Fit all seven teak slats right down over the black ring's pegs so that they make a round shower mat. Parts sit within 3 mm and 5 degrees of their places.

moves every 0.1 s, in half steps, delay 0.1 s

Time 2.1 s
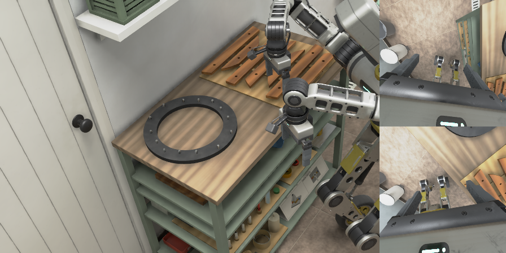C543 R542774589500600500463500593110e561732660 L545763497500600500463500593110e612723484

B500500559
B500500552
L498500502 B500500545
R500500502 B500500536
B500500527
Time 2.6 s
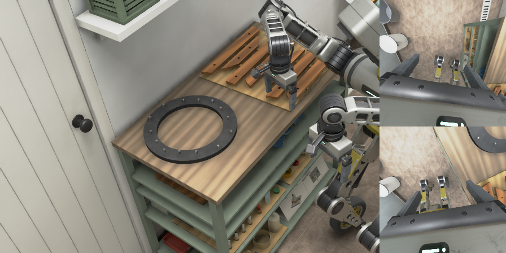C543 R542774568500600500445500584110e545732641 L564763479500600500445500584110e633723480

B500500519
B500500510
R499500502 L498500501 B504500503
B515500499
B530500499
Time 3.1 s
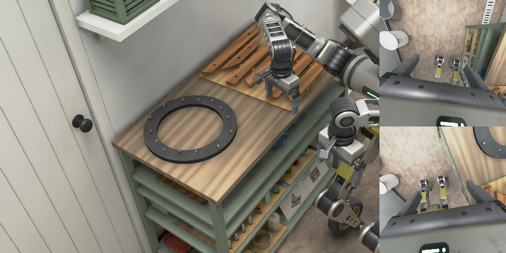C543 R542773564500600500441500581110e541732635 L568762475500600500441500581110e638723479

B544500500
B554500501
B559500501
B558500501
B553500501
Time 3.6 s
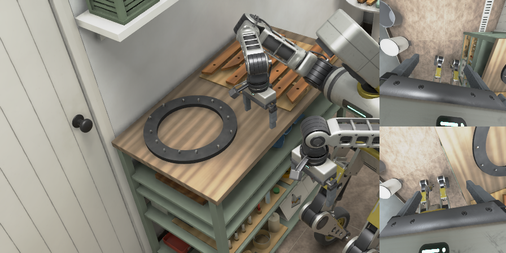C543 R520774548500600500441500581110e522732621 L546763459500600500441500581110e619723465

B545500501
B533500500
B518500500
B505500498
B499500491
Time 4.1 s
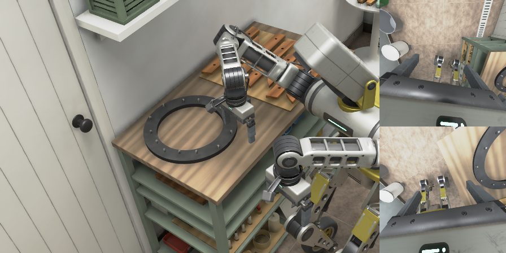C543 R505774536500600500441500581110e504732608 L531763448500600500441500581110e602723453

B499500481
B500500470
B500500459
R502500502 L500500502 B500500450
B501500442
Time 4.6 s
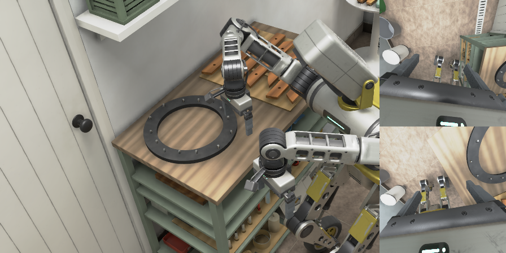C543 R504774548500600500450500587110e510732617 L521763457500600500450500587110e593723454

R500500502 L498500502 B501500435
B500500429
B500500425
B500500423
B500500421
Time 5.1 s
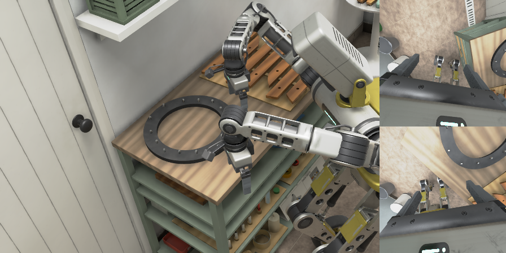C543 R507774574500600500474500597110e529732639 L499763482500600500474500597110e569723460

L500500500 B500500421
B500500423
B500500427
B500500431
B500500437
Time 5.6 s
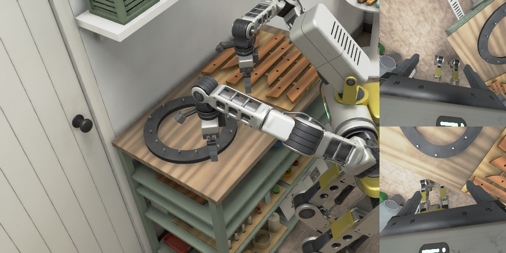C543 R517774602500600500503500600110e557732657 L483763516500600500503500600110e544723474

B500500445
B500500453
B500500462
R499500498 L501500497 B500500473
B500500484
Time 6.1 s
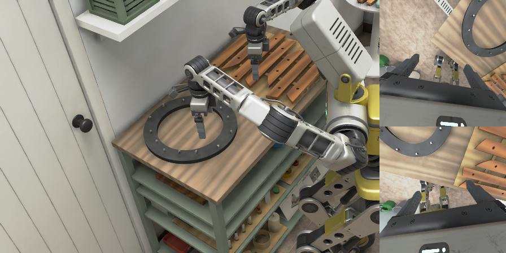C543 R528774617500600500521500598110e579732664 L479763539500600500521500598110e529723488

L499500496
R499500498
hold
hold
hold
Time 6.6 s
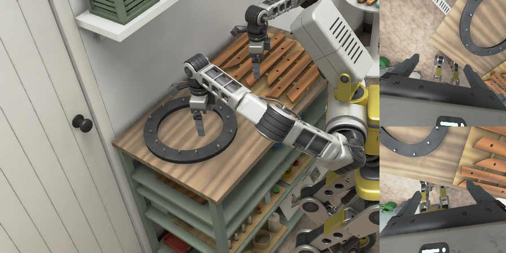C543 R529774618500600500523500597110e582732665 L479763540500600500523500597110e528723490

E497501
E480504
E454509
E433513
E430514
E450510
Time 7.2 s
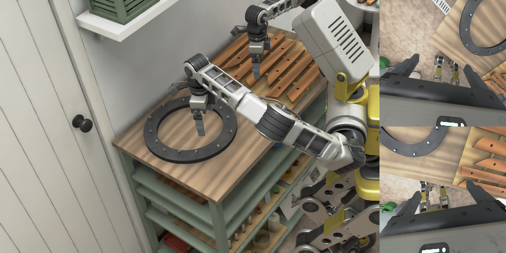C543 R529774618500600500523500597110e582732665 L479763540500600500523500597110e528723490

hold
hold
hold
hold
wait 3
R502500501500502500500
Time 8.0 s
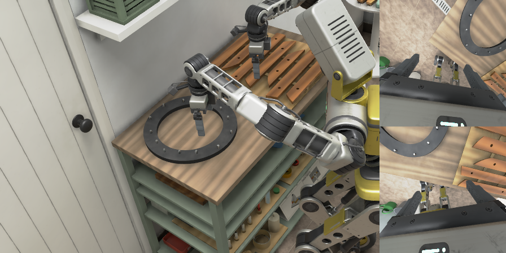C543 R529774618500600500523500597110e582732665 L479763540500600500523500597110e528723490

R501504506497508500500
R503508512496514499500e506516515
R505512519496522499500e508526522
R508516526493532499500e514534528
R510520533490542500500e520544533
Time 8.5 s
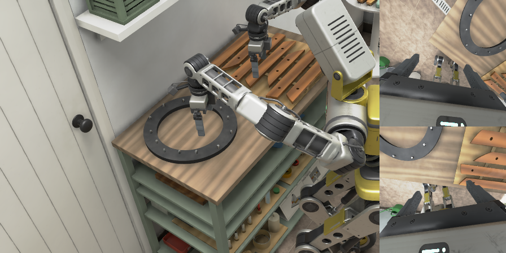C543 R530776621500600497536503593110e583735668 L479763540500600500523500597110e528723490

R512526540490550500500e527550536
R517530546490556497500e533558538
R522534550488564496500e542562537
R527540554486572495500e552568535
R532544557488578493500e560572531
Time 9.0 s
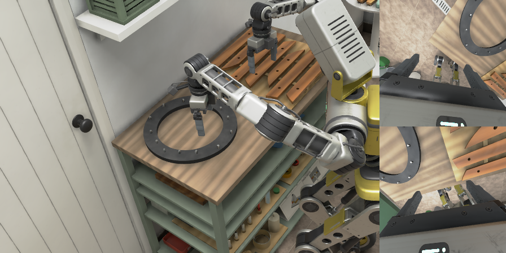C543 R534784633497599487578510561110e591749677 L479763540500600500523500597110e528723490

R539546561489584491500e566572523
R545548563491590488500e573568516
R552548563493594487500e579564508
R559548561493596487500
R566548559495596486500
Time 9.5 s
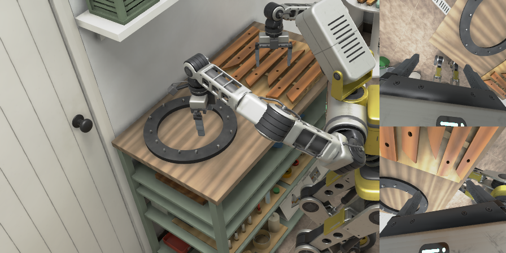C543 R546797650493598481598504482110e611768683 L479763540500600500523500597110e528723490

R571544555497596485500
R574540552499594484500e588534474
R576536546502592484500e583522468
R578532540504588485500e582518462
R576526536505582486500e573512461
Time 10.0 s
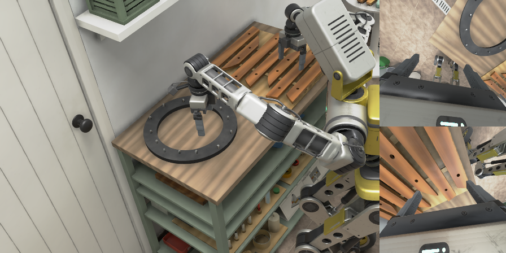C543 R566808664492599488548493412110e635780677 L479763540500600500523500597110e528723490

R572520531505574486500e563502461
R566514523507564488500e554500463
R559510518507556491500e545498464
R549508515506546492500e536496470
R537504511505536494500e526490477
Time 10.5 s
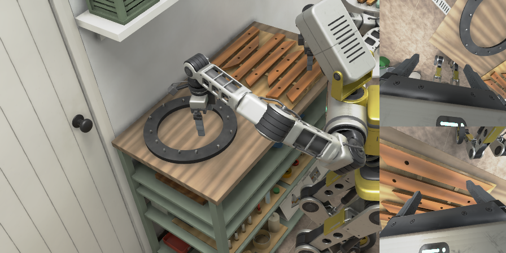C543 R584812671497600497486497401110e653781666 L479763540500600500523500597110e528723490

R526504505504524495500
R513502503502512497500
R504500501501504498500
hold
hold
R500502500500510500460e505486496 L505500486
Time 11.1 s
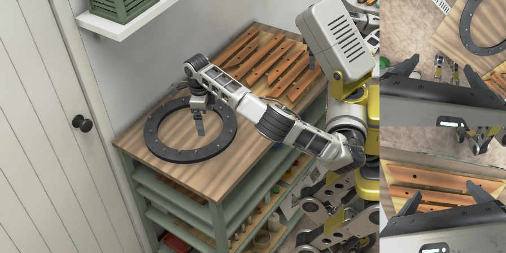C543 R589813672500600500471500404110e657780662 L479763540500600500523500597110e528723490

R500506500500524500460e508470493 L510500470
R500510500500546500463e510462490 L520500445
R500514500500564500500e510466490 L529500426
R500516497500574500500e505480494 L534498417
R498518499500578500500e502490497 L531498420
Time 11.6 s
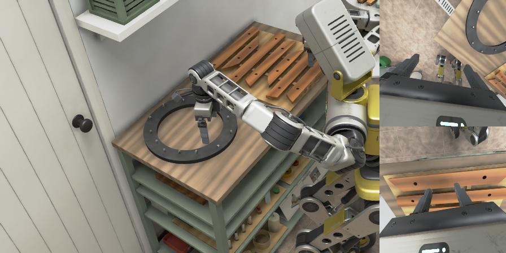C543 R589815672500600500442500419055e659773661 L483763530500600500523500597110e532723478

R500518500500580500500e502496497 L522500439
R500518500500580500500e502494497 L515500461
R500520500500580500500e502492497 L507500481
R500518500500582500500e502492497 L502500494
R500518500500582500500e498496499
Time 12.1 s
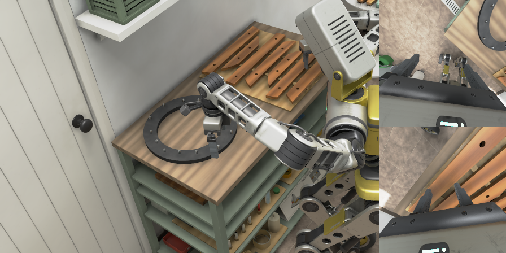C543 R589820672500600500402500479055e660771660 L488763515500600500523500597110e538725465

R500518500500580500500e501496498
R498518499500576500500e500496500
R498516499500570500500e500494500
R500512500500554500500e497496500
R500506500500534500500
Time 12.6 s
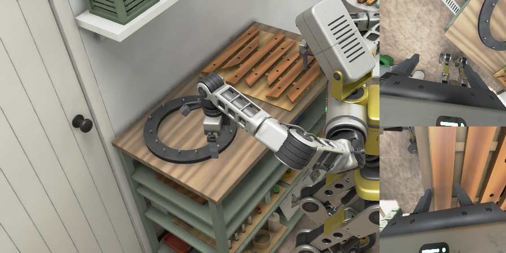C543 R589825672500600500413500550055e660769660 L488763515500600500523500597110e538725466

R500502500500516500500
hold
hold
R497508500
R497516500502500501500
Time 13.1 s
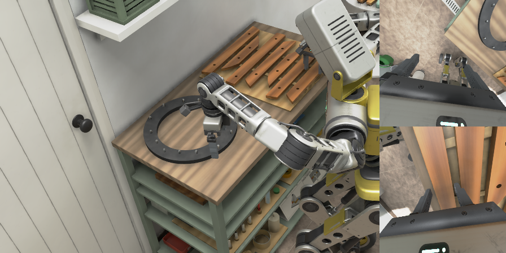C543 R589826672500600500422500563055e660769660 L488763515500600500523500597110e538725466

R499518502
R500512500
R500506500
hold
hold
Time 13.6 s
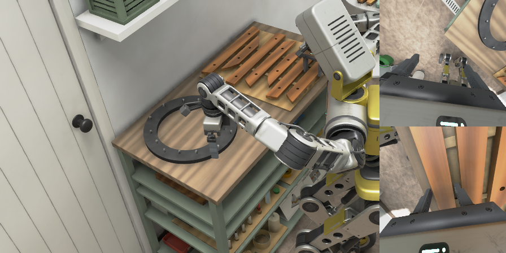C543 R589829672500600500422499563055e660769660 L488763515500600500523500597110e538725466

R500500500500500500460
R500500500500500500460
R500500500500500500460
R500500500500500500490
R500500500500500500490
R500500500500500500490
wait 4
R500482500
R494464498
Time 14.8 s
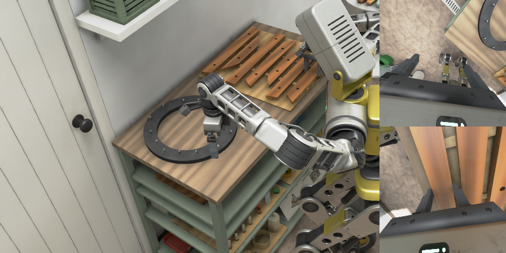C543 R589829672500600500422499563047e660769660 L488763515500600500523500597110e538725466

R470454490500496500500
R442452480500488500500e445512551
R414468471500470500500
R396486465500452500500
R397496463498438499500
